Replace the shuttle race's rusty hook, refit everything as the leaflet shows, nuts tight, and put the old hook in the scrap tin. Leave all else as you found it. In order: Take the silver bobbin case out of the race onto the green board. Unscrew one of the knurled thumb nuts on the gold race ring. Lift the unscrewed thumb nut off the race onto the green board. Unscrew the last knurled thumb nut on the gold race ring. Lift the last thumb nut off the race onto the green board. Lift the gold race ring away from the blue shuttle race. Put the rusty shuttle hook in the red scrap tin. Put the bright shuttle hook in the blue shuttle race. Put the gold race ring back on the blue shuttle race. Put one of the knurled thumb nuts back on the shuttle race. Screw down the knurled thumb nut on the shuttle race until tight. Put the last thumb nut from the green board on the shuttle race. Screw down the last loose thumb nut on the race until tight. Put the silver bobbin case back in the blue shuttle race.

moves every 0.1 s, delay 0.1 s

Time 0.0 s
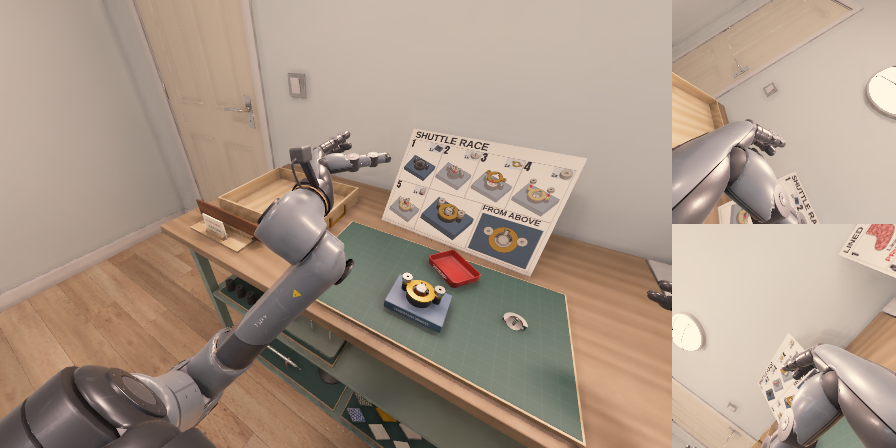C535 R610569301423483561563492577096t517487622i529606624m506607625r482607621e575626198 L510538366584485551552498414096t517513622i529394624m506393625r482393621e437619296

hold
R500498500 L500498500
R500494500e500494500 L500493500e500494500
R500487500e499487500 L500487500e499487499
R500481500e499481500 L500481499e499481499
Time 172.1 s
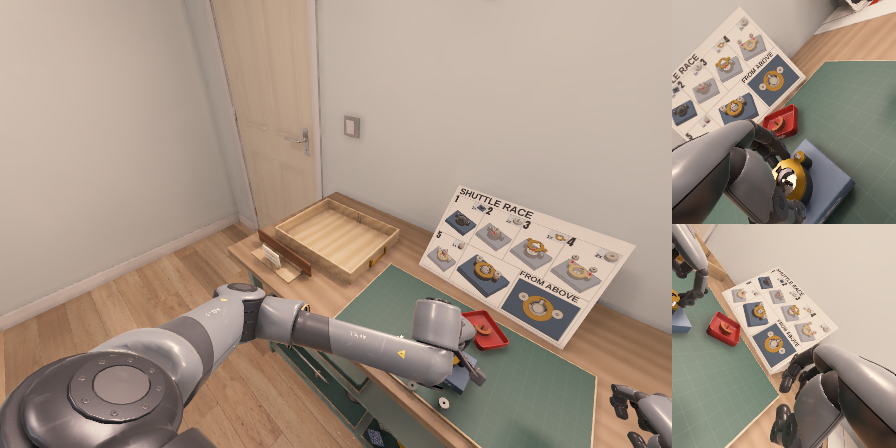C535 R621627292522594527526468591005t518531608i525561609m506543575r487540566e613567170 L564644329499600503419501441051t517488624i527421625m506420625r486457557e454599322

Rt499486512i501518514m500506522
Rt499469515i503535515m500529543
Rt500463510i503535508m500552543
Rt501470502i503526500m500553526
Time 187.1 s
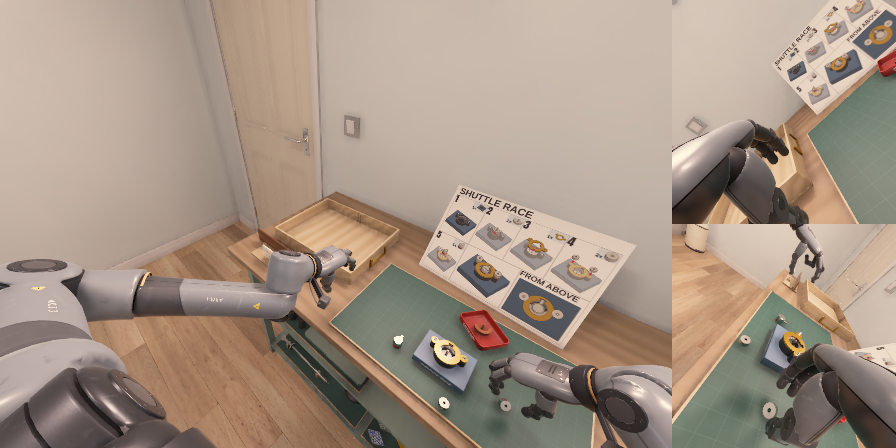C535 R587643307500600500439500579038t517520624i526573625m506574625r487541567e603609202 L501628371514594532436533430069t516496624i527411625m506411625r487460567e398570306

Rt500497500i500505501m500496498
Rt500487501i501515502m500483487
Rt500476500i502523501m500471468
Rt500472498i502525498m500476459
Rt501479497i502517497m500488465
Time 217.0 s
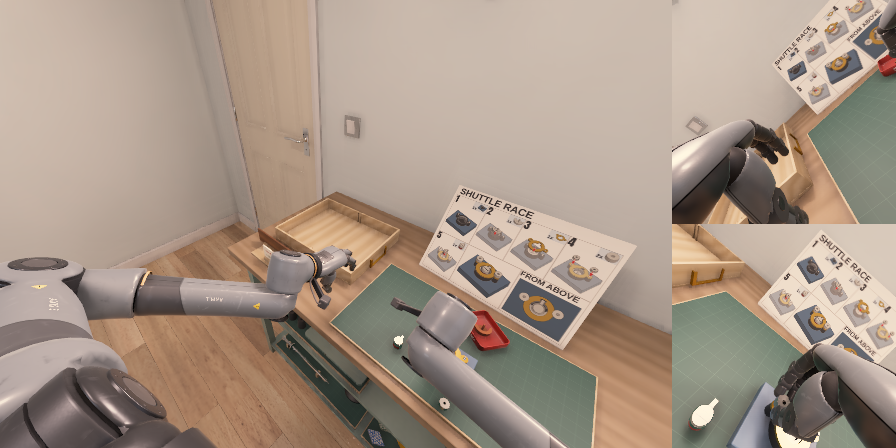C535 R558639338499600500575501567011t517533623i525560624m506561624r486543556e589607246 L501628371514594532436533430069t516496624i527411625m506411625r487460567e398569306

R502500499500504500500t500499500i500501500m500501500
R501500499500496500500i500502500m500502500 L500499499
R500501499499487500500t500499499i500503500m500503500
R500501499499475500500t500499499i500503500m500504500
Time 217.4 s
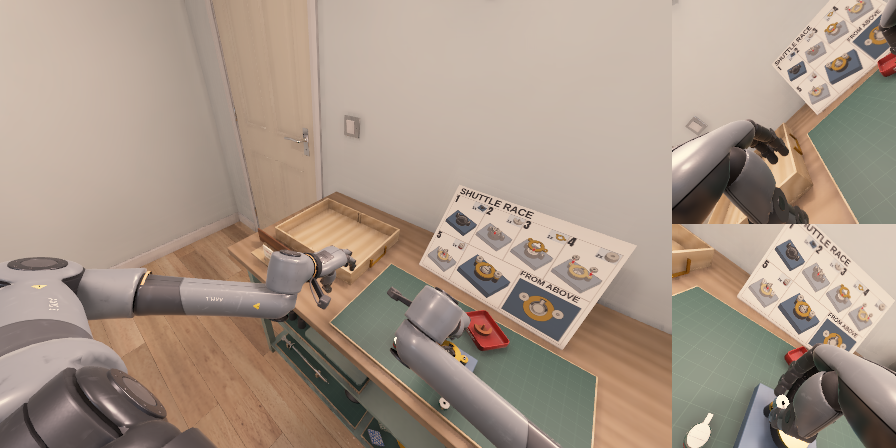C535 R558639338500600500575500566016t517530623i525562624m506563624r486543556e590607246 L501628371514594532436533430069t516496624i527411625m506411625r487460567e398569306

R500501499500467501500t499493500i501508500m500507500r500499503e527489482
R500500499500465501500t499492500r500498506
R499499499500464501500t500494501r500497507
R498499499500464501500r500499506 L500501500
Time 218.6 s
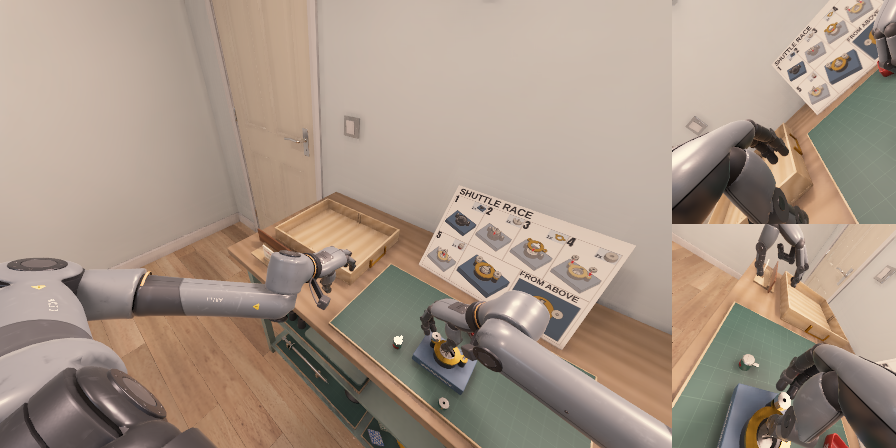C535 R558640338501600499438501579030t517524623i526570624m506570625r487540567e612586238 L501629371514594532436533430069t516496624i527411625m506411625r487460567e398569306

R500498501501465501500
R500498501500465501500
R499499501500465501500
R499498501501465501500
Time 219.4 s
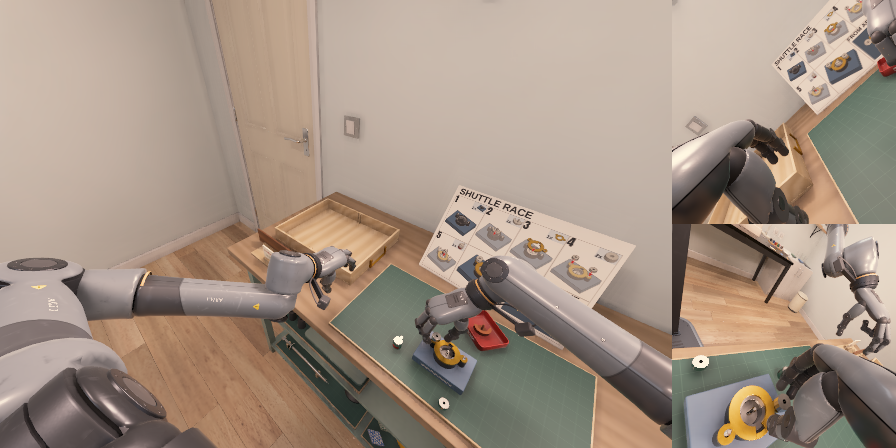C535 R558640338499600500401500487030t517524623i526570624m506570625r487540567e601581259 L501629371514594532436533430069t516496624i527411625m506411625r487460567e398569306

R499500501500465500500
R499500501500465500500
R500499501500466499500
R500499501500466499500e468487524
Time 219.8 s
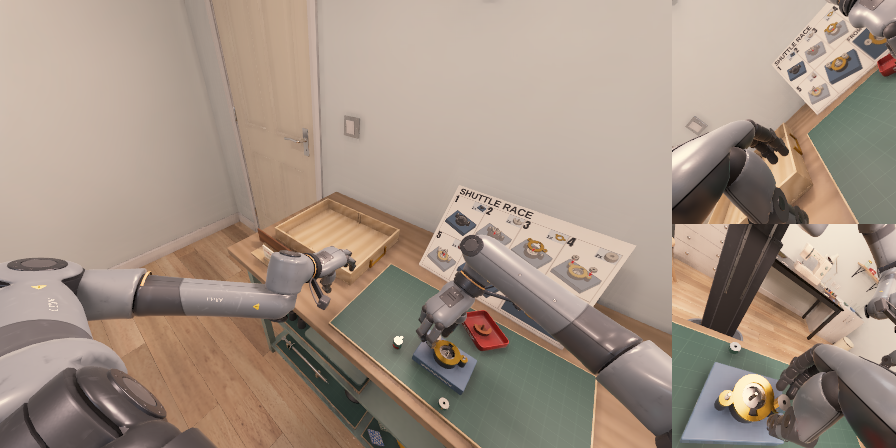C535 R558640338499600500420499440030t517524623i526570624m506570625r487540567e588577270 L501629371514594532436533430069t516496624i527411625m506411625r487460567e398569306

R500500500500472499500t500504500i500496500m500494500
R500499500500484499500t500510500i499490500
Ri499490500m500494499
R501500500500499499500t500504500i500495500m500494499
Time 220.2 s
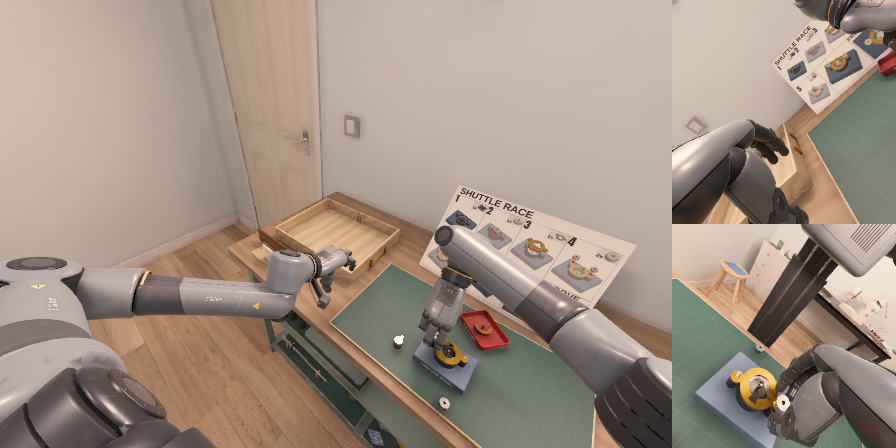C535 R558639338499600500439499421019t517529624i525564625m506565625r487540567e581574275 L501628371514594532436533430069t516496624i527411625m506411625r487460567e398569306

Rt500499500m500499500
Rt501511496i500494498m500495498r500500499
Rt503523491i499489496m500490495r500500497
Rt503526490i499487495m500488494
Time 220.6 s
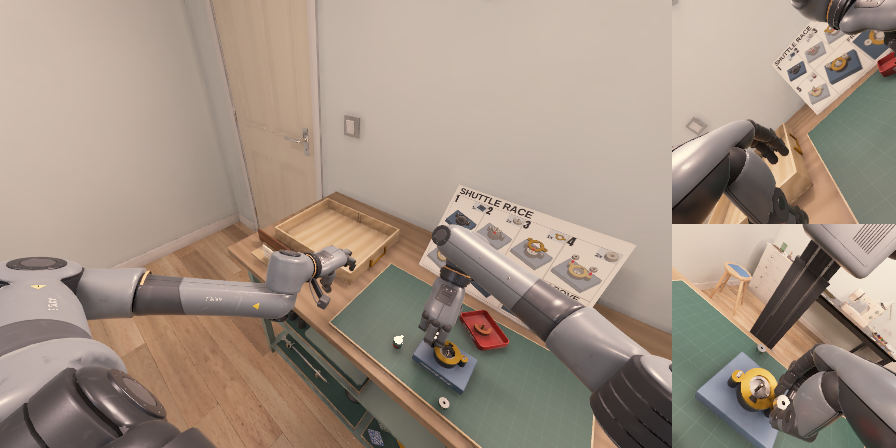C535 R558639338500600500439500420013t517532623i525561624m506562624r487540566e580574275 L501628371514594532436533430069t516496624i527411625m506411625r487460567e398569306

R500500500500502500500m500488495r500500497
R500500499500513500500i499487495m500488495r500500497
R500500499500527500500r500500497
R500500499500534500500t503522492i499488496m500489496r500500497
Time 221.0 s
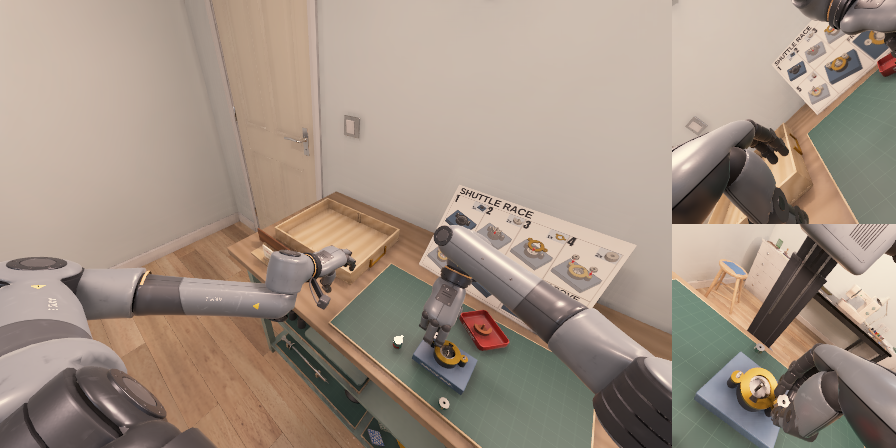C535 R558639338500600500425500434011t516534623i525560624m506561624r487540562e586576272 L501628371514594532436533430069t516496624i527411625m506411625r487460567e398569306

R500500499500535501500t503521492i499489496m500490496r500500497e533507475
R500500499500535501500
R499501500500535500500t503522491r500501498
R499501500500535500500t504523491i499488496m500489495r500501498
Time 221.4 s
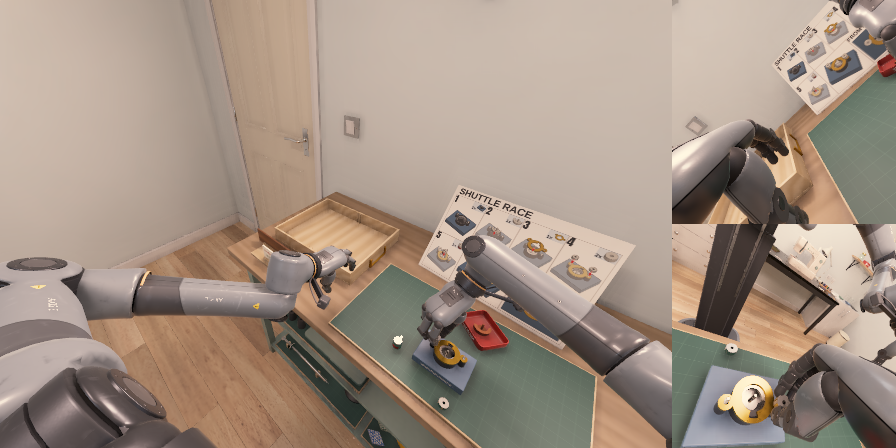C535 R558639338500600500403500474011t516534623i525560624m506561624r487540559e599579261 L501628371514594532436533430069t516496624i527411625m506411625r487460567e398569306

R500501499500535500500
R500501500500535501500r500501499e522504471
R499501500500535501500t503522492
R500501500500535500500t503521492i499489496m500490496r500502499
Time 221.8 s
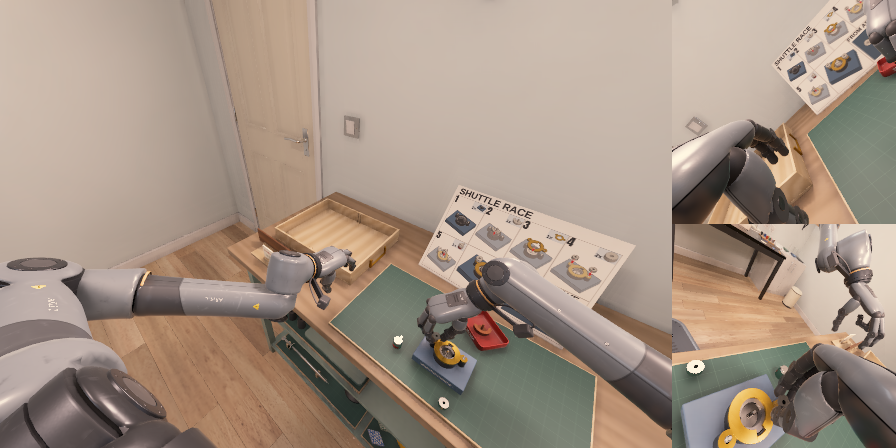C535 R558639338500600499403500526011t517534623i525561624m506561624r487542557e609581249 L501628371514594532436533430069t516496624i527411625m506411625r487460567e398569306

R500501500500535499500t502520492m500491496
R500501499500535500500
R499501499500535500500t502519493
R499501500500534500500
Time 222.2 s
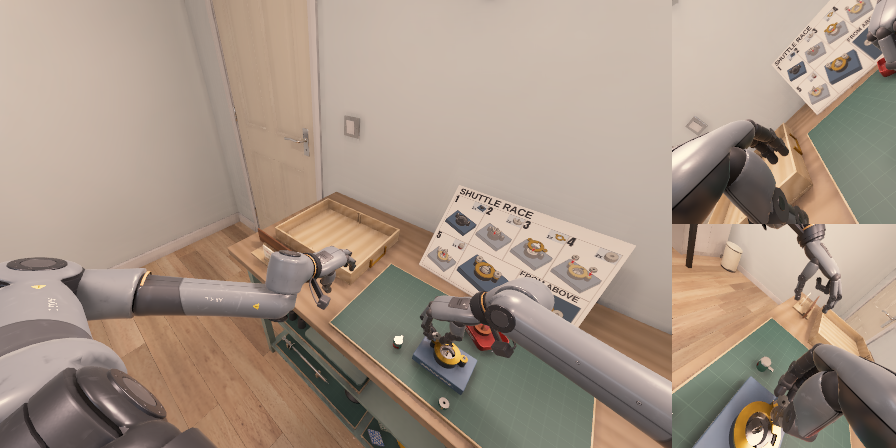C535 R558639338500600500429500571011t516534623i525560624m506561624r486543556e613582240 L501628371514594532436533430069t516496624i527411625m506411625r487460567e398569306

R499501500500534500500
R499501500500535500500t503520493
R499501500499535499500
R499501500499535499500
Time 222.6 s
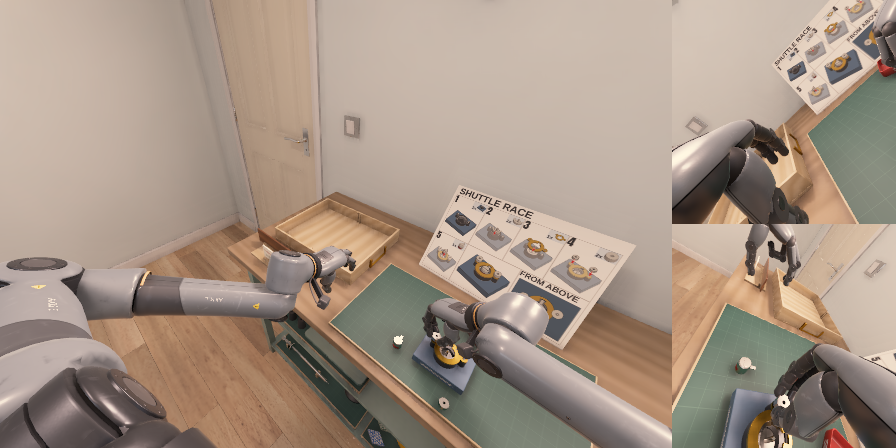C535 R558639338499600500474500596011t516534623i525560624m506561624r486543556e611591236 L501628371514594532436533430069t516496624i527411625m506411625r487460567e398569306

R499502500500535499500
R499502500500536499500e482518510
R500502500499536499500
R500502500499535499500
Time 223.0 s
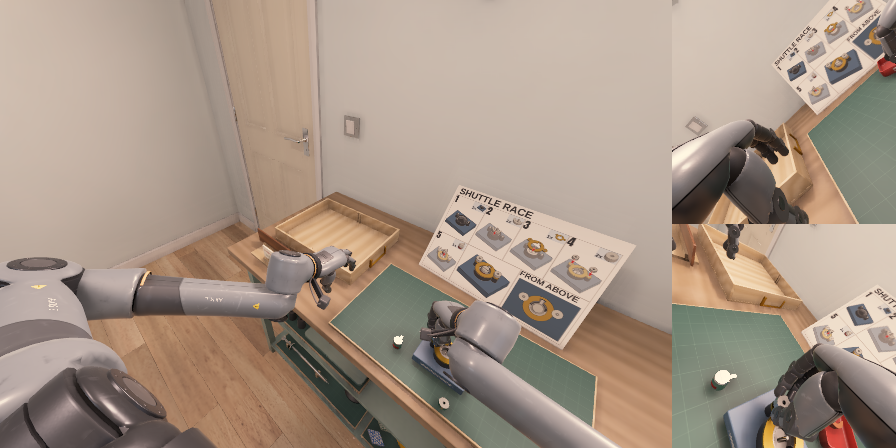C535 R557639338499600501532500595011t516534623i525560624m506561624r486543556e603599239 L501628371514594532436533430069t516496624i527411625m506411625r487460567e398569306

R500501500499535499500
R501501501499536499500
R501501501499534499500t503516495i499492498m500492497e473509521
R501501500499523499500t501506498i500497499m500497499
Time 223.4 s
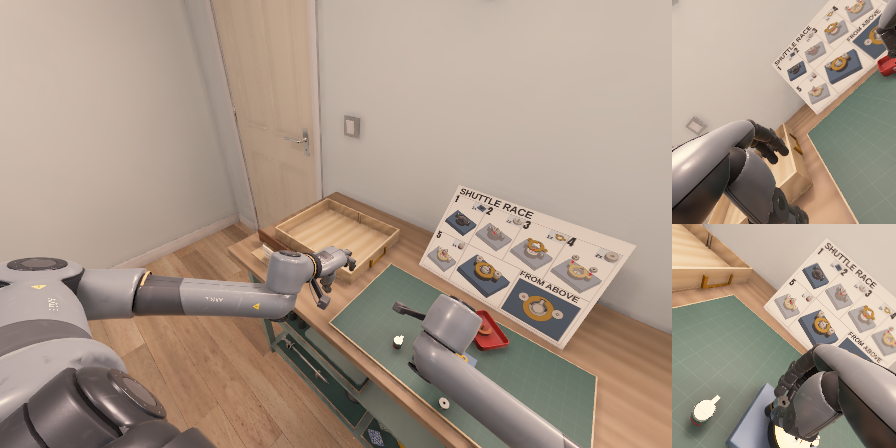C535 R558639339499600501574500567011t516533623i525560624m506561624r486543556e592605247 L501628371514594532436533430069t516496624i527411625m506411625r487460567e398569306

R501501500499510499500t500500499i500501500m500501500
R501501500499500500500t500499500i500501500m500501500
R500501499499493500500t500499500i500502500m500502500
R500501499499482500500t500499500i500503500m500503500
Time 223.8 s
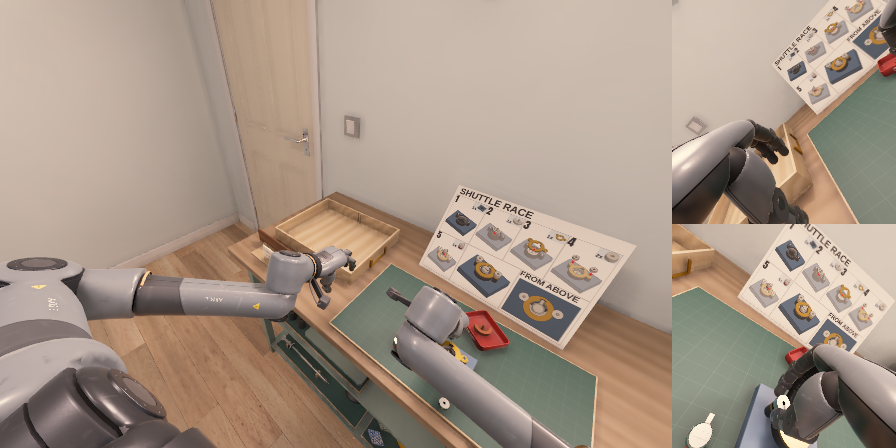C535 R558639339499600501578500562015t516531623i525562624m506562624r486543556e591605248 L501628371514594532436533430069t516496624i527411625m506411625r487460567e398569306

R500501499499472500500t500495500i501505500m500506500r500499501
R500501498500467500500t501492500i501508500m500507500r500499505e527487482
R500500498500465501500i501506500m500505500
R500499499500465501500t501497500r500499505
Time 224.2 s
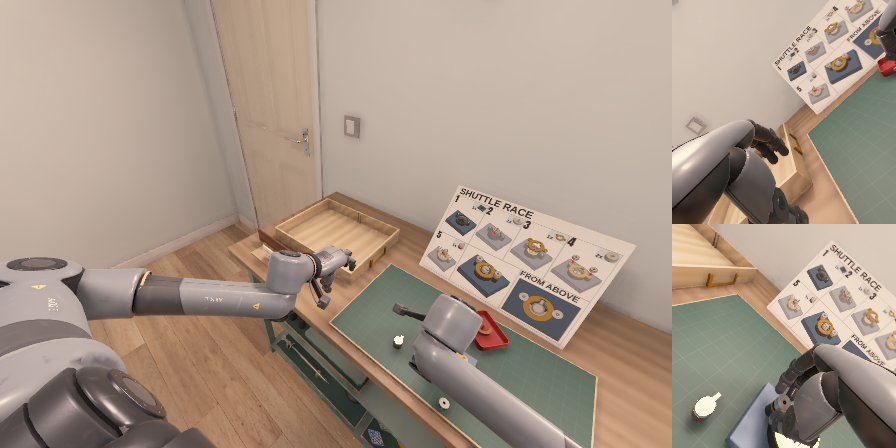C535 R557640338500600500541500591029t517524623i526569624m506570624r487542560e601600241 L501628371514594532436533430069t516496624i527411625m506411625r487460567e398569306

R500499499500465501500r500499505
R501500499500466501500
R501499500501466501500r500499504
R501499500501465501500
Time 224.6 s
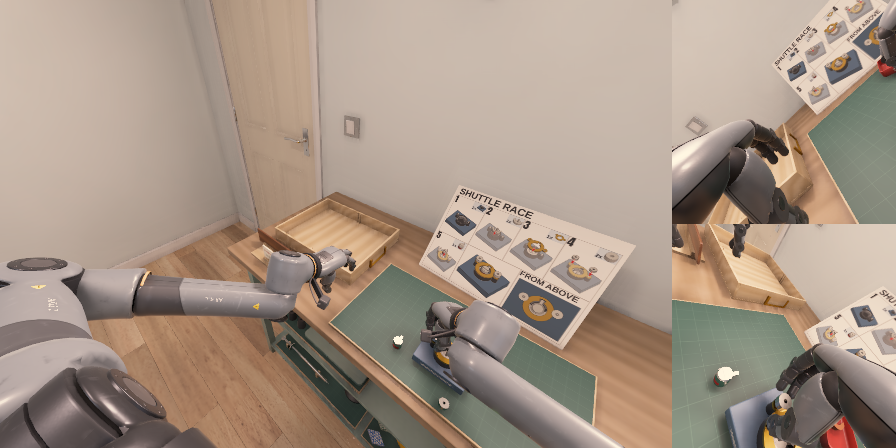C535 R557640338500600500491500600030t517524623i526570624m506570624r487541565e609593236 L501629371514594532436533430069t516496624i527411625m506411625r487460567e398569306

R501499500500465501500
R502499501500466501500
R501499501500467501500
R501499500500466501500
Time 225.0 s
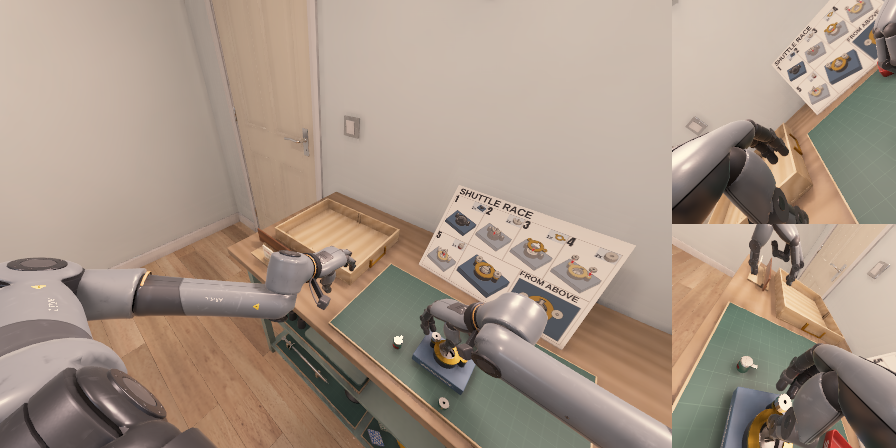C535 R558640338500600500448500586030t517524623i526570624m506570624r487541567e613583239 L501629371514594532436533430069t516496624i527411625m506411625r487460567e398569306

R502499501500466501500
R501499501500466501500
R500499501500466500500
R499499501500465500500
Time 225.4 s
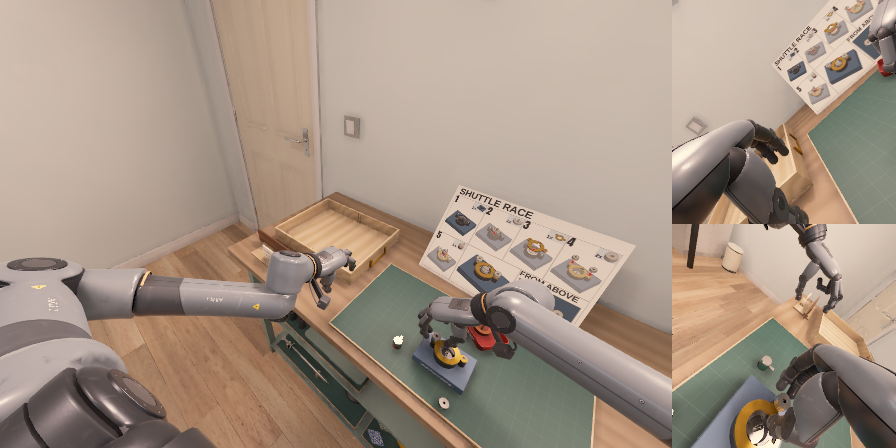C535 R558640338500600500413500550030t517524623i526570624m506570624r487541567e611579246 L501628371514594532436533430069t516496624i527411625m506411625r487460567e398569306

R499499501500465500500
R500499500499466500500
R500499500499466500500
R500499500500466500500
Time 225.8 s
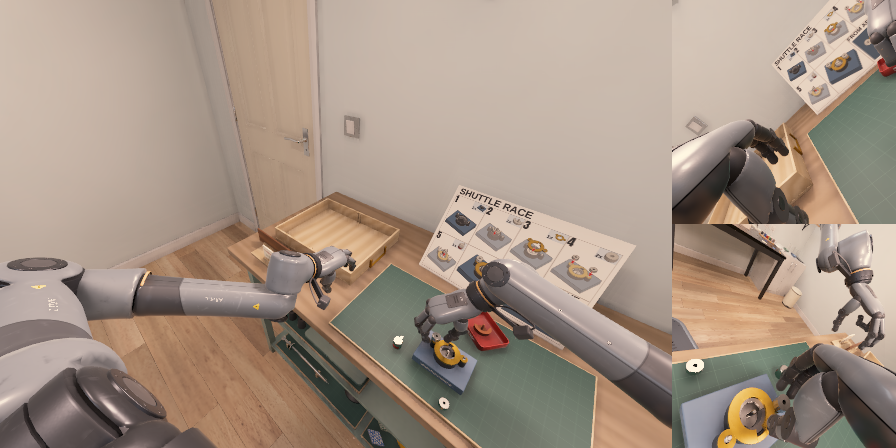C535 R558640338500600500400500494030t517524623i526570624m506570624r487541567e602579258 L501629371514594532436533430069t516496624i527411625m506411625r487460567e398569306

R500499501500466500500
R500499501500465500500e470490530
R500500501500465499500
R500499501500466499500
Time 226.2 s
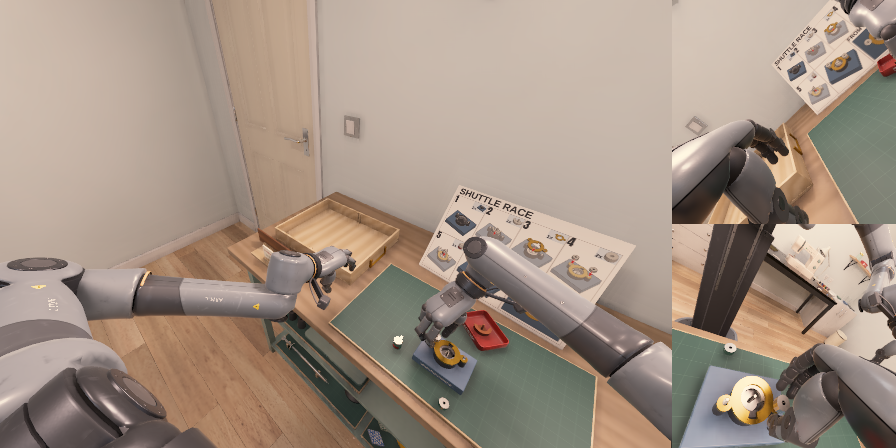C535 R557640338499600500417499445030t517524623i526570624m506570624r487541567e590576269 L501628371514594532436533430069t516496624i527411625m506411625r487460567e398569306

R500499500500468499500i500499500m500499500
R500500500500478499500t500506500i499493500m500493500
R500500500500489499500t500505501i499494501m500495501
Rt501509498i500497499m500497499r500500499
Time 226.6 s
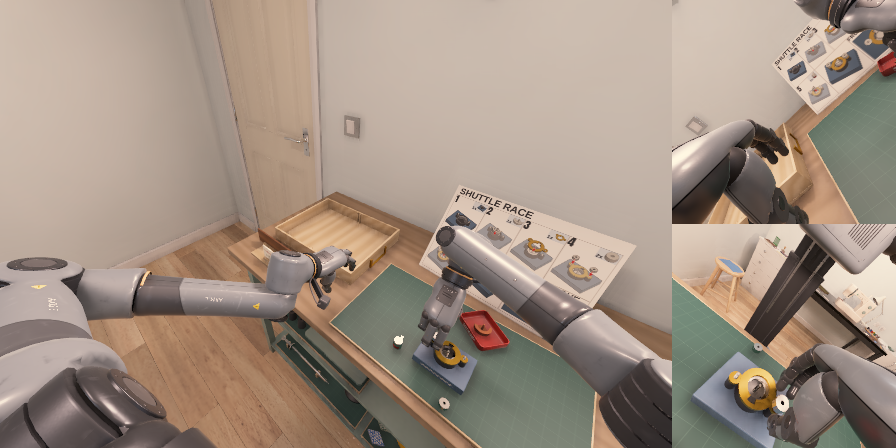C535 R557639338499600500439499421022t517527623i525565625m506565624r487541567e581574275 L501628371514594532436533430069t516496624i527411625m506411625r487460567e398569306

Rt500499500i500499500m500499500r500499500
Rt500503500i500495500m500495500
Rt499500501i500497500m500496500r500500501
Rt500502501i500496500m500496500
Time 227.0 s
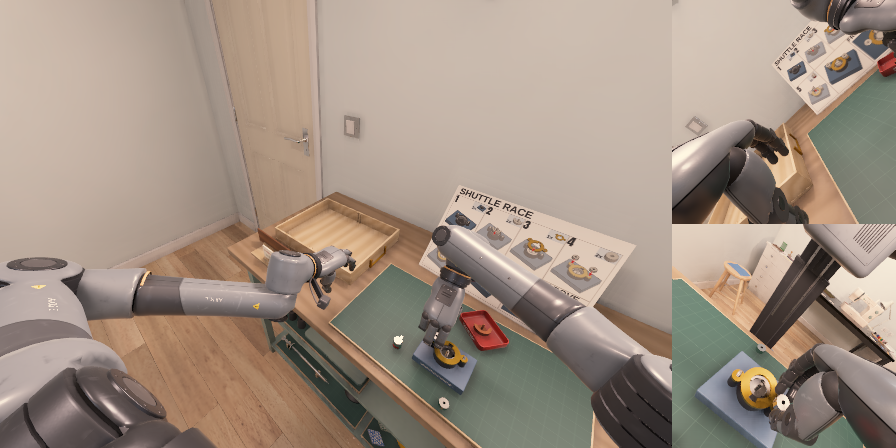C535 R557639338499600500439500421017t517530623i525563625m506563625r487540567e580574275 L501628371514594532436533430069t516496624i527411625m506411625r487460567e398569306

R500500500500506500500t500503500i500499500m500499500
R501501500500519500500t501513496i499492498m500494498r500500498
R501501499500530500500t503526490i499486495m500488494r500500497e530504483
R500501499500534500500t504530486i499483493m500485492
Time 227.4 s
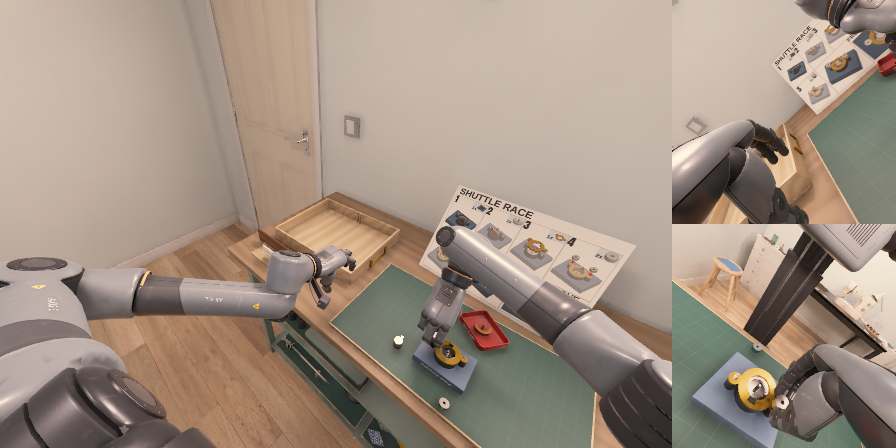C535 R558640338500600500426500433012t517533623i525561625m506561624r487540566e588575271 L501628371514594532436533430069t516496624i527411625m506411625r487460567e398569306

R500500499500535500500t504528487m500486493r500500497
R500500499500536501500t504528488m500486494r500500497
R500500499500536501500t504526489i499484494m500487494r500500497
R500500499500535500500t504525490i499486495m500488495r500500497e527503471
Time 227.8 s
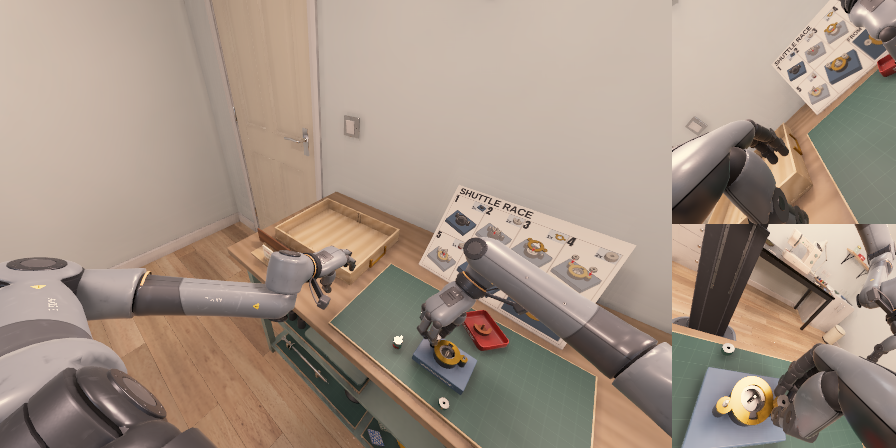C535 R558640338500600500402500479010t516533623i525560624m506560624r487540562e601579260 L501628371514594532436533430069t516496624i527411625m506411625r487460567e398569306

R500500499500535500500t504522492i499487496m500489496r500500497
R500500499500535501500t504520493i499488496m500490496
R500501499500535500500t504518494i499489497m500491497r500501498
R500501499500535500500t504516495i499491497m500492497r500501498
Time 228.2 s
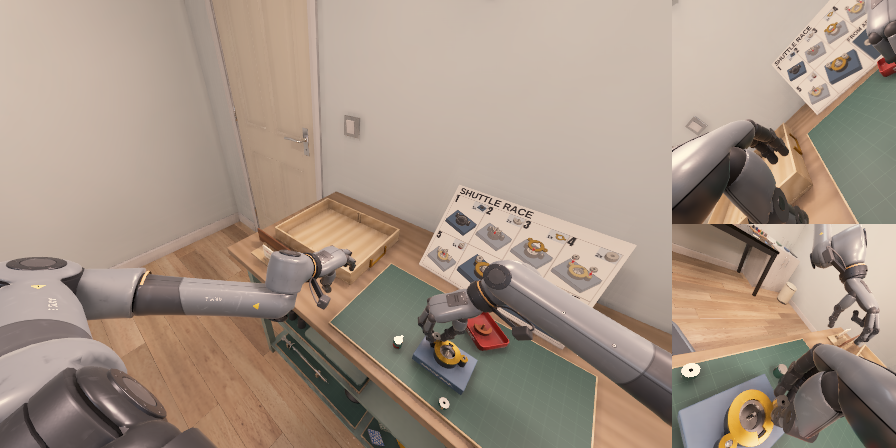C535 R558639338500600499407500537011t516533623i525560625m506560624r487541559e610579248 L501628371514594532436533430069t516496624i527411625m506411625r487460567e398569306

R500501499500535500500t503514496i499492497m500493497
R500501499500534500500t502512496i499493497m500494497r500501499
R499501499500534500500t502511497i499493498m500495498
R499501498500534500500t502512497r500501499
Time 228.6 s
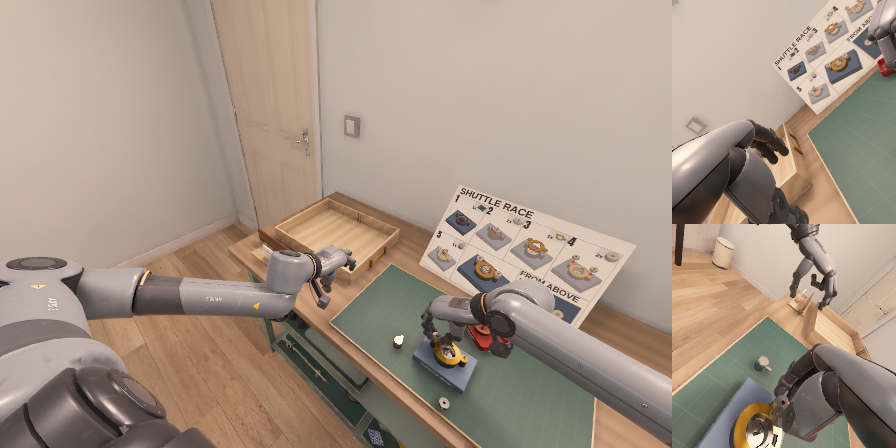C535 R558639338499600499438500579011t517533623i525561625m506560624r487542557e614580240 L501628371514594532436533430069t516496624i527411625m506411625r487460567e398569306

R499501499500534499500t503516495i499490497m500493497
R499502499500535499500
R498502499500535499500t503514496i499491497
R499502499499536499500t503513496e487521503
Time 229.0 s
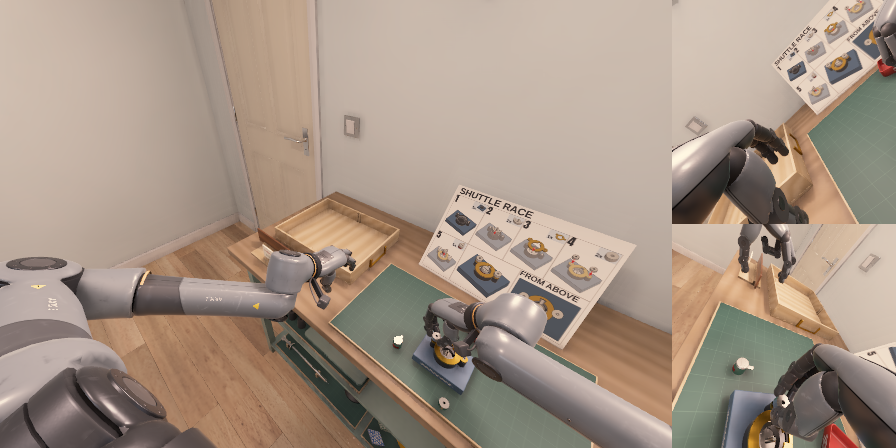C535 R558639338499600500485500599011t517533623i525561625m506560625r486542556e611589237 L501628371514594532436533430069t516496624i527411625m506411625r487460567e398569306

R499502500499536499500t503512496m500493497
R499502500499535499500i499492497
R499502500499535499500t502512496
R499501500499535498500t502513496i499491497
